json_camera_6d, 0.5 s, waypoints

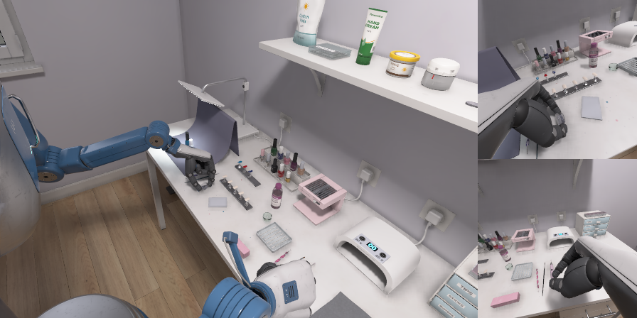R 87 274 681, -12 28 95, 99 -7 15, 0, tips 21 54 177, 23 78 178, 9 62 106, -14 57 94, -30 56 85. L -141 104 1140, 16 93 33, -82 31 -47, 13, tips 22 -42 176, 22 -89 177, 9 -63 89, -14 -60 80, -31 -59 72. Camera 779, 3 -81 -59
{"right": {"position": [0.087, 0.274, 0.681], "rotation": [-0.111, -0.958, 0.265, 0.986, -0.073, 0.148], "gripper": 0.000, "thumb": [0.021, 0.054, 0.177], "index": [0.023, 0.078, 0.178], "middle": [0.009, 0.062, 0.106], "ring": [-0.014, 0.057, 0.094], "little": [-0.030, 0.056, 0.085]}, "left": {"position": [-0.141, 0.104, 1.140], "rotation": [0.542, 0.195, -0.818, -0.825, 0.310, -0.473], "gripper": 0.013, "thumb": [0.022, -0.042, 0.176], "index": [0.022, -0.089, 0.177], "middle": [0.009, -0.063, 0.089], "ring": [-0.014, -0.060, 0.080], "little": [-0.031, -0.059, 0.072]}}

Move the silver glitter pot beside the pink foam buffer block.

{"right": {"position": [0.087, 0.274, 0.682], "rotation": [-0.111, -0.958, 0.265, 0.986, -0.074, 0.148], "gripper": 0.000, "thumb": [0.021, 0.054, 0.177], "index": [0.023, 0.079, 0.178], "middle": [0.009, 0.062, 0.106], "ring": [-0.014, 0.057, 0.094], "little": [-0.030, 0.055, 0.085]}, "left": {"position": [-0.129, 0.082, 1.096], "rotation": [0.496, 0.297, -0.816, -0.858, 0.314, -0.407], "gripper": 0.000, "thumb": [0.023, -0.055, 0.173], "index": [0.024, -0.076, 0.173], "middle": [0.009, -0.063, 0.089], "ring": [-0.014, -0.061, 0.079], "little": [-0.030, -0.059, 0.072]}}
